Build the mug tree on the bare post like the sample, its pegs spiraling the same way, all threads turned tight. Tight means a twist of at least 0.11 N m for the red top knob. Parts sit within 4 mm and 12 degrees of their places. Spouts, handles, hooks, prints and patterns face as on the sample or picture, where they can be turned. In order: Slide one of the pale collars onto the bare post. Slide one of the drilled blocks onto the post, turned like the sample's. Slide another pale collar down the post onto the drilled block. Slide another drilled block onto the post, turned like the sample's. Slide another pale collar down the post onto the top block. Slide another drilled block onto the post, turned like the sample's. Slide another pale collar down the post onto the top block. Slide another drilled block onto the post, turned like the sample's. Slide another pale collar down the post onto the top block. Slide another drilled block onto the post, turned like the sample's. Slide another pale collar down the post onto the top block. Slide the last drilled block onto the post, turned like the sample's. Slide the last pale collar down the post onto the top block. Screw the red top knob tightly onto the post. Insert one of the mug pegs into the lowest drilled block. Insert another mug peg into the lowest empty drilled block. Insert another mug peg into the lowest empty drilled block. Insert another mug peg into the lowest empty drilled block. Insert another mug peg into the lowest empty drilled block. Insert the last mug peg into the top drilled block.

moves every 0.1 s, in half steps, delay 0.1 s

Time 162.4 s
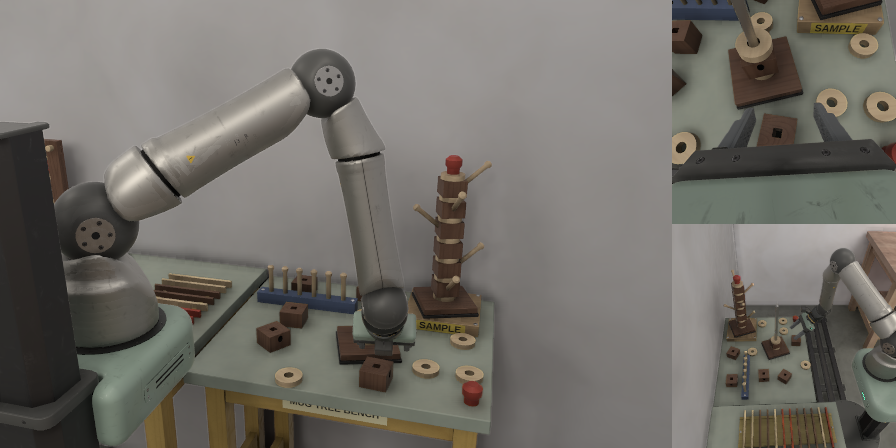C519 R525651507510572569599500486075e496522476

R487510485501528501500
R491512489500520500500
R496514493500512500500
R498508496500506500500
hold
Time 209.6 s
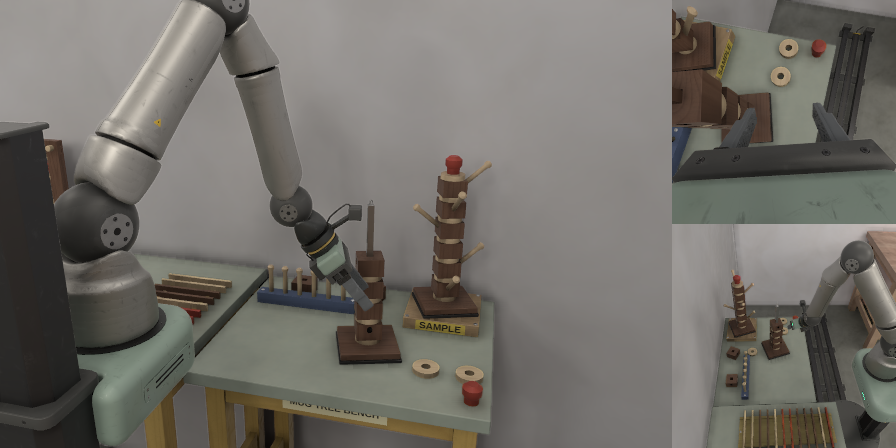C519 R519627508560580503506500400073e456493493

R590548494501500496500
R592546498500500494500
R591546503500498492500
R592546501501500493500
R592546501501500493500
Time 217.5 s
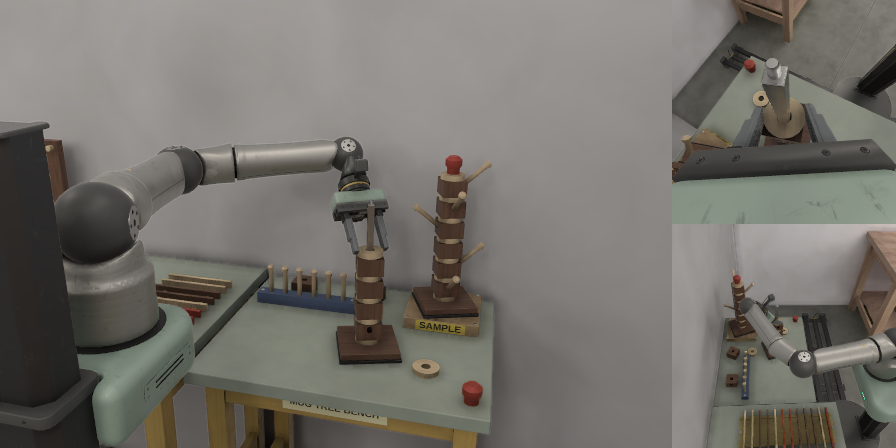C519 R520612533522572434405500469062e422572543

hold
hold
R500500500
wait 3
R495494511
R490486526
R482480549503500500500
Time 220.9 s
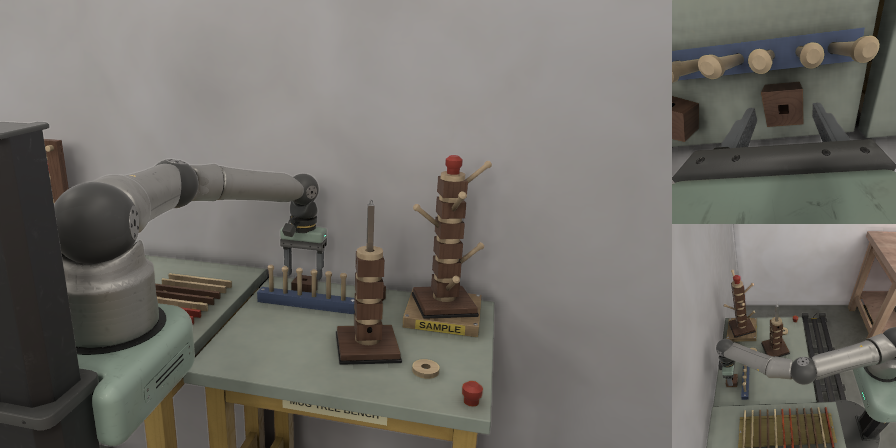C519 R482658605500600500404500528073e419579542

R500516500
R500510500500500500460
R500506500500500500460
R500504500500500500460
R500502500500500500490
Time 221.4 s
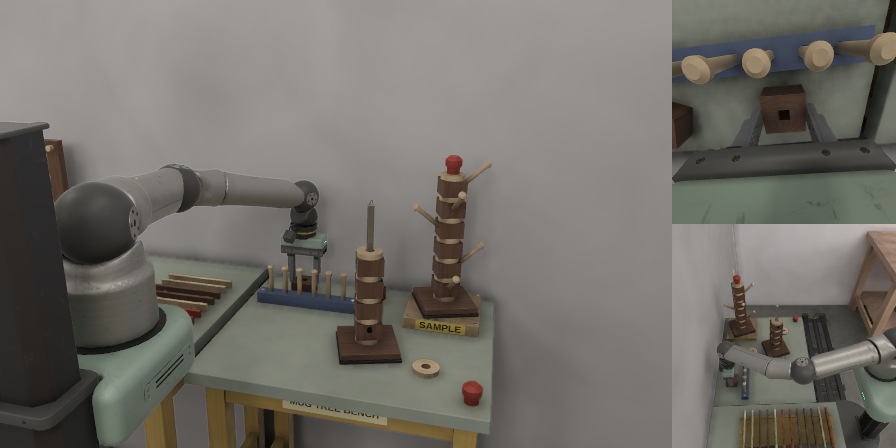C519 R482661605500600500404500527053e420581542

R500502500500500500490
R500502500500500500490
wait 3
R500488500
R501472499
R508444494500492500500
R518422487500484500500
R529416478500476500500
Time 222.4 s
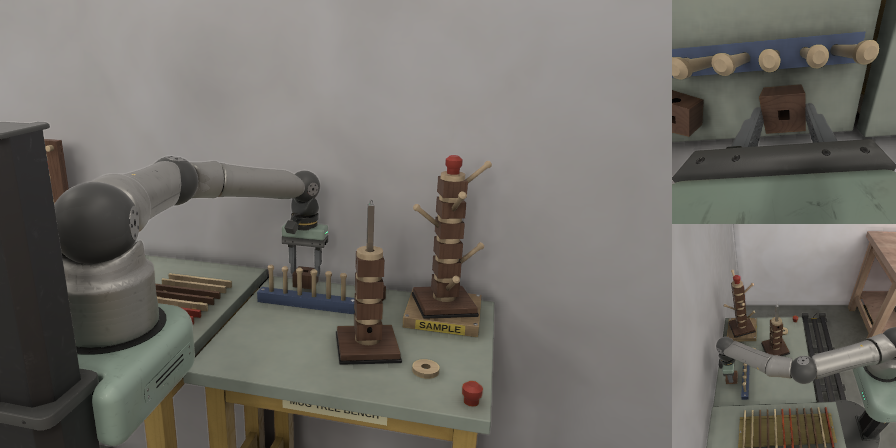C519 R483652604500600500403500523053e419577542

R539420470500466500500
R543426469500462500500
R541430467500462500500e511466500
R544432467499464499500
R544432467499464499500
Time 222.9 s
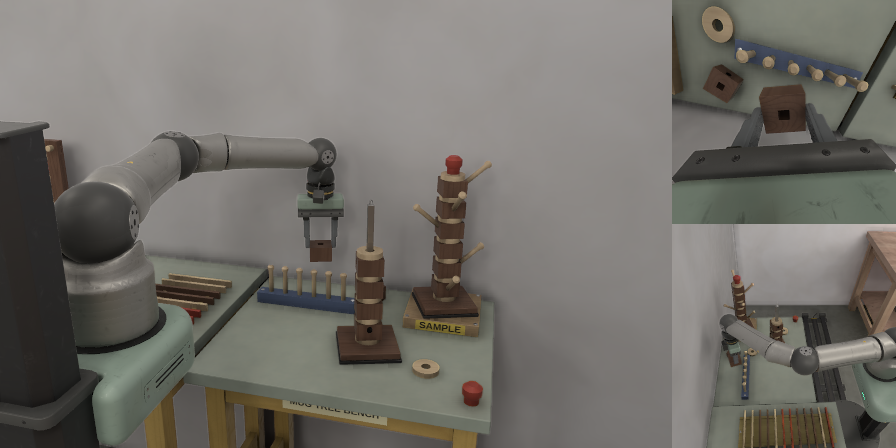C519 R494631595500600500400500491053e420565543

R544430467500462500500
R541432467500462500500
R541432467500462500500
R543432469500462500500
R541432467500464500500
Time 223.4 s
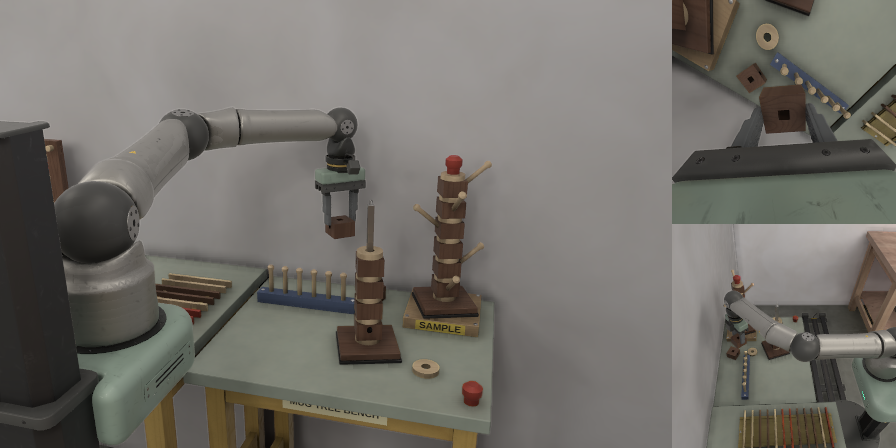C519 R506612586500600500410500456053e426554542

R538434465500464500500
R534436461500462500500e522470491
R532440456499462499500
R528446455499464499500
R524446451500462500500
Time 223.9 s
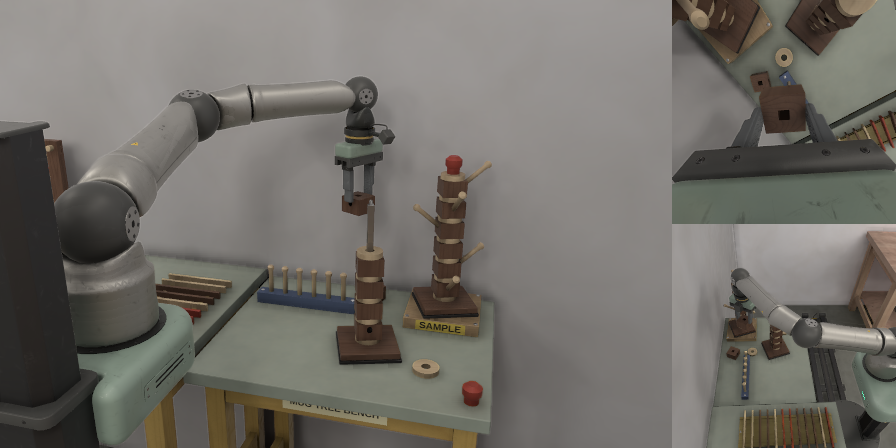C519 R516595575501600500432500427053e433544539

R519450447500462500500
R515454443500464500500
R509458440500462500500
R505460436500462500500
R502464431497462500500
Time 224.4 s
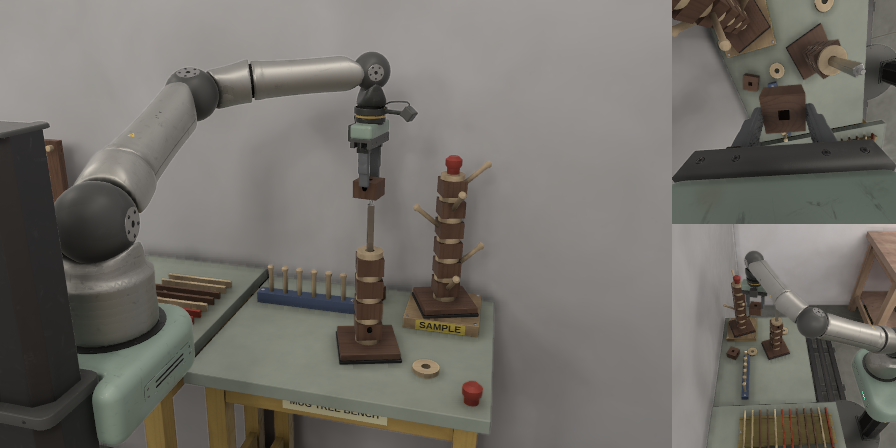C519 R520582559500600501463501407053e433533535

R500466429497462500500
R499468428500464500500e488468486
R498470429500464500500e488470486
R497480442500468500500
R497492456500476500500
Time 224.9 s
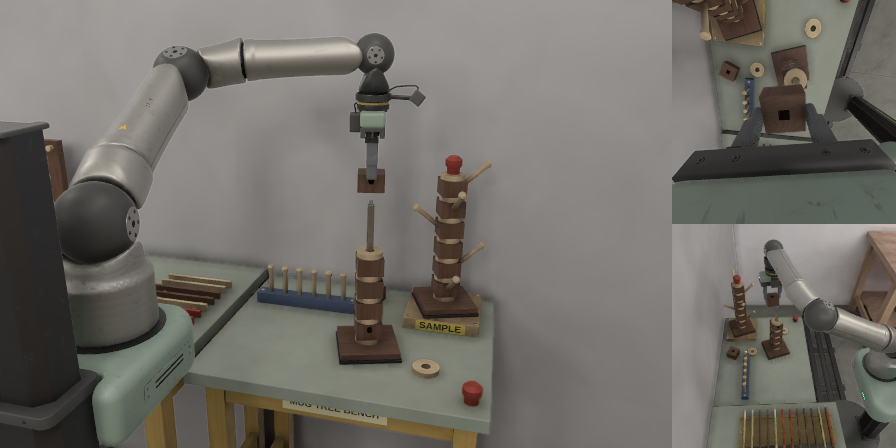C519 R520573540500600501497501400053e430524531

R501508473499486499500
R501520487
R500516497499498501500
hold
hold
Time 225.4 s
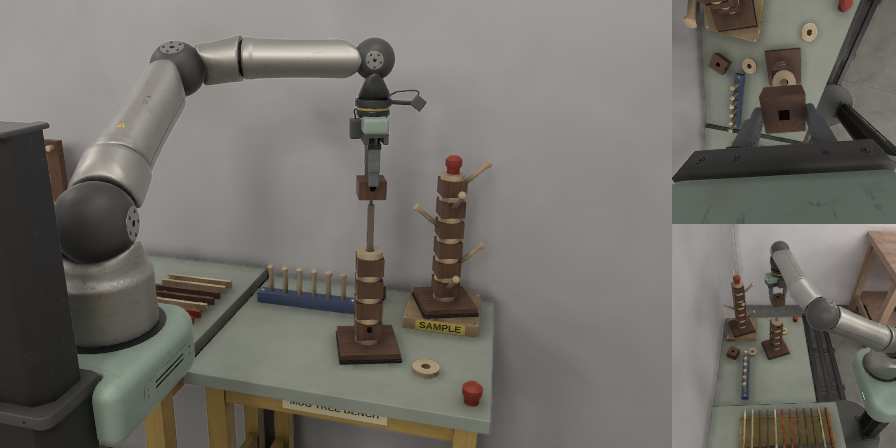C519 R519575535500600500507500400053e429521530

hold
R500508500
R500518500
R500522500
R500522500
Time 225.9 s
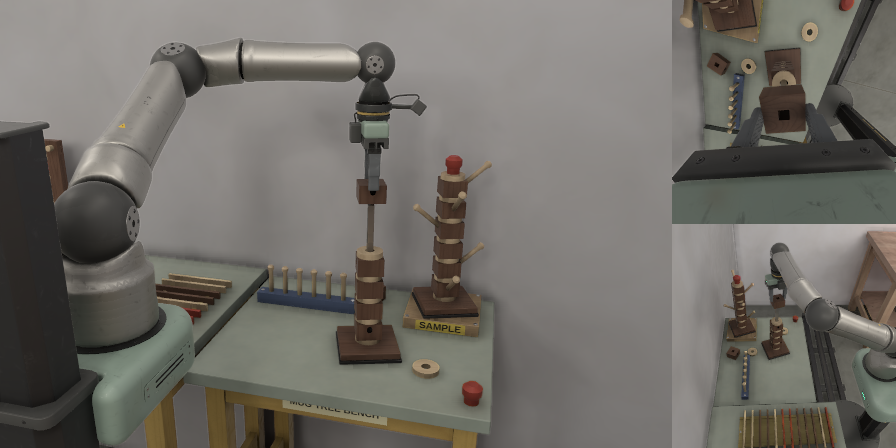C519 R519578535500600500506500400053e429522530

R500522500
R500528500
R500544500
R500560500e498530514
R500572500e499540518
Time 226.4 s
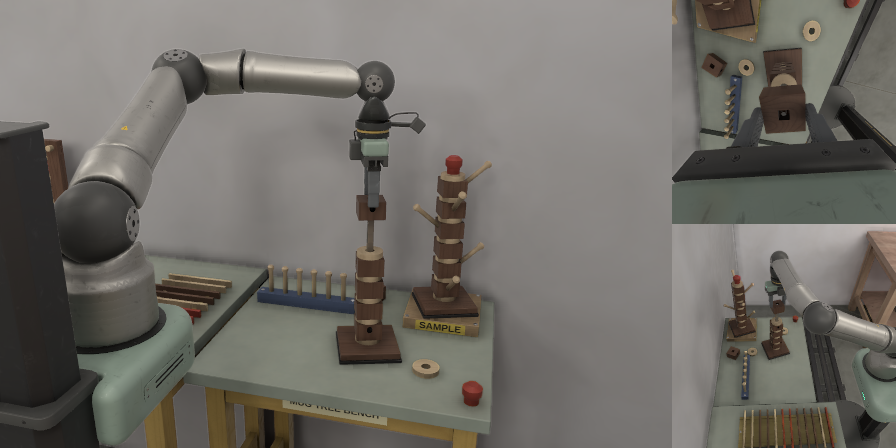C519 R520587535500600500507500400053e429525532

R500574500
R500558500
R500538500
R500522500
R500512500501500499519
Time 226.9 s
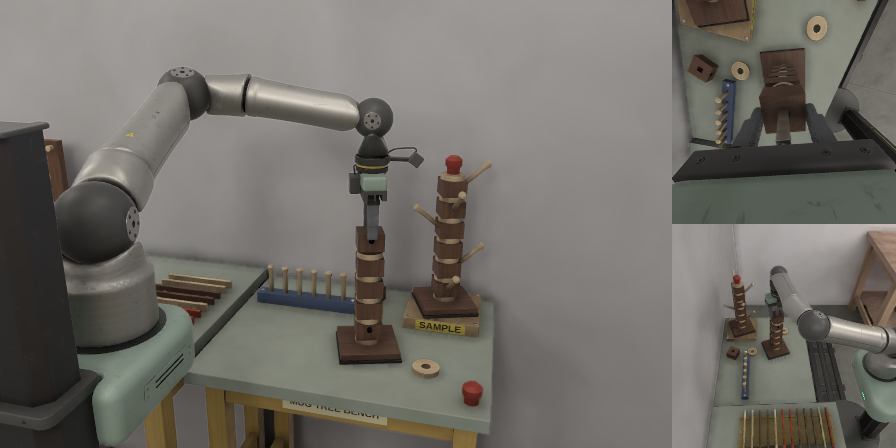C519 R519603535500600500506500400053e430533536

hold
R500502500
hold
R500500500
hold
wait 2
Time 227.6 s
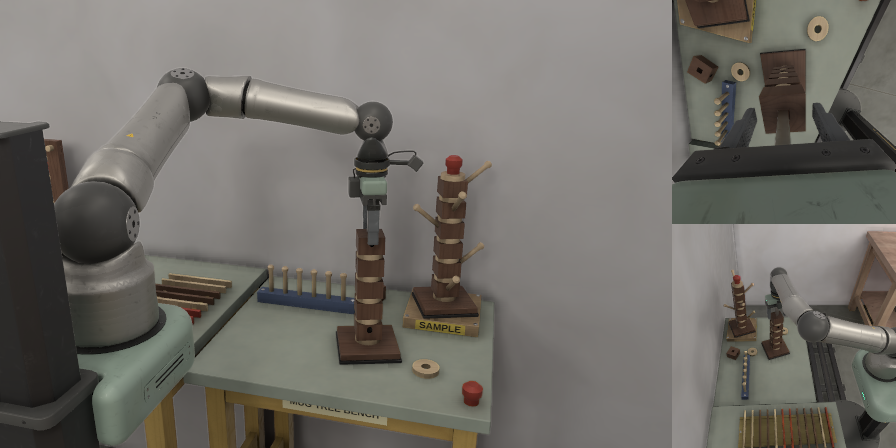C519 R520604535501600501506501400072e429534536

hold
R500486500
R503470500
R516448501500500497500
R533430503500500492500
R557426507499500483500e520488491
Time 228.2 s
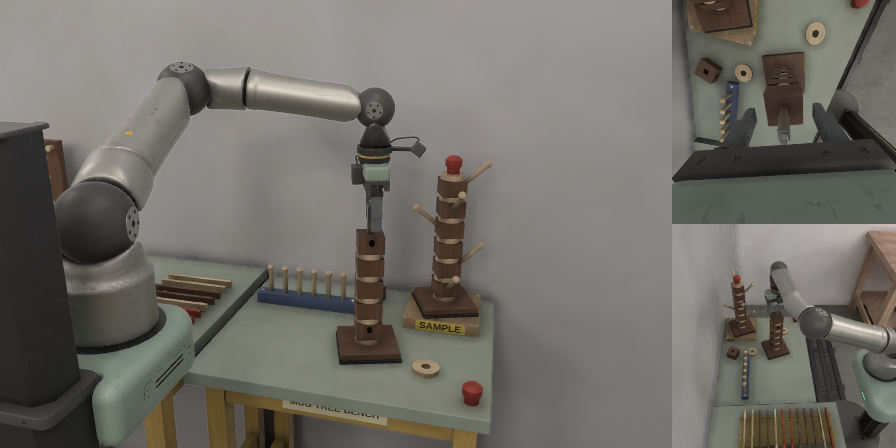C519 R522596535503600501506500400072e430531535

R578430507502500477500e531498493
R591434508502500474500
R592434510502500474500
R592434510502500474500
R591436508502500474500
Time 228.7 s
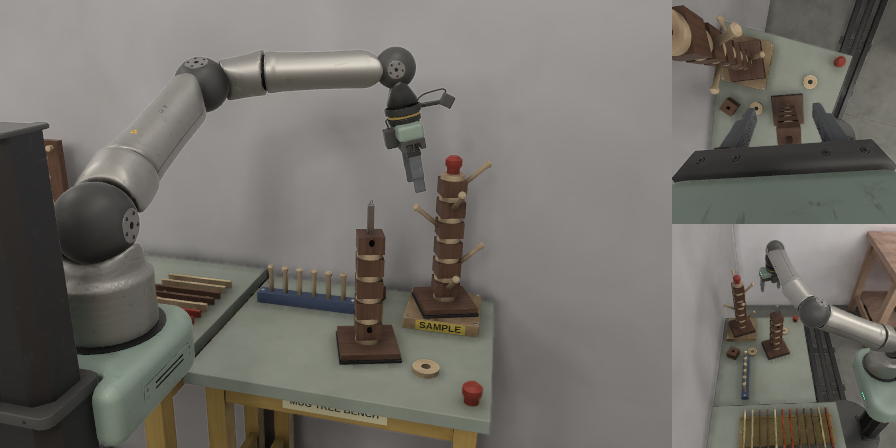C519 R545576537524597501507500400072e439528532

R585438508502500474500
R575444507502500477500
R554460507502500483500
R533476503501500490500
R514488502501500496500
